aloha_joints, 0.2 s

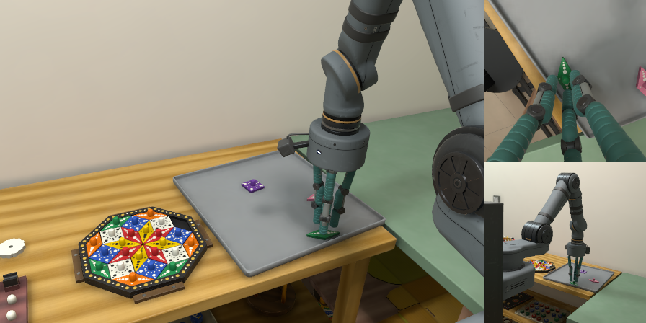R joints 10 -5 33 127 -6 23 61, 514 -56 40, 0 0 -100, 95 31 0, 22. Torso joints 763. Base. Camera -10 365 535, 79 -37 -49, -41 -91 3
[0.181, -0.088, 0.578, 2.210, -0.107, 0.404, 1.067, 0.17, 0.763, 0.000, 0.000, 0.000]

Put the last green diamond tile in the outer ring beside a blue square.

[0.179, -0.086, 0.606, 2.214, -0.098, 0.367, 1.076, 0.17, 0.763, 0.000, 0.000, 0.000]
